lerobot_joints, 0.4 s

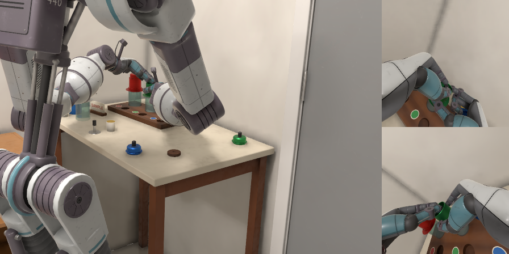R joints 53 -2 -60 60 -37 -19 154, 826 322 113, 33 91 -25, 94 -35 0, 30, tips 22 22 153, 22 89 154, 9 56 79. L joints 30 13 12 91 35 -52 40, 824 337 153, 50 -66 -57, -80 -61 0, 3, tips 22 -40 153, 24 -72 155, 8 -55 93. Torso joints 542. Base. Camera -803 -813 581, 82 48 -30, 51 -86 4
{"right_j1.pos": 52.7, "right_j2.pos": -1.7, "right_j3.pos": -60.0, "right_j4.pos": 59.6, "right_j5.pos": -36.9, "right_j6.pos": -18.7, "right_j7.pos": 154.1, "right_grip.pos": 25, "right_thumb_x.pos": 22.4, "right_thumb_y.pos": 21.8, "right_thumb_z.pos": 153.3, "right_index_x.pos": 22.3, "right_index_y.pos": 88.9, "right_index_z.pos": 154.4, "right_middle_x.pos": 8.7, "right_middle_y.pos": 55.9, "right_middle_z.pos": 78.7, "left_j1.pos": 30.3, "left_j2.pos": 12.7, "left_j3.pos": 12.1, "left_j4.pos": 90.6, "left_j5.pos": 34.7, "left_j6.pos": -52.0, "left_j7.pos": 40.1, "left_grip.pos": 2, "left_thumb_x.pos": 22.1, "left_thumb_y.pos": -39.9, "left_thumb_z.pos": 153.3, "left_index_x.pos": 24.2, "left_index_y.pos": -71.5, "left_index_z.pos": 155.3, "left_middle_x.pos": 8.2, "left_middle_y.pos": -54.5, "left_middle_z.pos": 93.1, "t1.pos": 542.0, "forward.pos": 0.0, "left.pos": 0.0, "turn_left.pos": 0.0}

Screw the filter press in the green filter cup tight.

{"right_j1.pos": 52.8, "right_j2.pos": -1.8, "right_j3.pos": -60.0, "right_j4.pos": 59.4, "right_j5.pos": -36.9, "right_j6.pos": -18.7, "right_j7.pos": 154.1, "right_grip.pos": 13, "right_thumb_x.pos": 22.2, "right_thumb_y.pos": 35.9, "right_thumb_z.pos": 151.3, "right_index_x.pos": 24.4, "right_index_y.pos": 74.8, "right_index_z.pos": 151.7, "right_middle_x.pos": 8.7, "right_middle_y.pos": 56.0, "right_middle_z.pos": 78.7, "left_j1.pos": 30.8, "left_j2.pos": 13.8, "left_j3.pos": 11.8, "left_j4.pos": 89.6, "left_j5.pos": 37.3, "left_j6.pos": -52.7, "left_j7.pos": 38.6, "left_grip.pos": 0, "left_thumb_x.pos": 23.7, "left_thumb_y.pos": -63.9, "left_thumb_z.pos": 145.4, "left_index_x.pos": 28.3, "left_index_y.pos": -49.7, "left_index_z.pos": 146.1, "left_middle_x.pos": 8.2, "left_middle_y.pos": -54.1, "left_middle_z.pos": 86.6, "t1.pos": 541.7, "forward.pos": 0.0, "left.pos": -0.1, "turn_left.pos": 0.0}
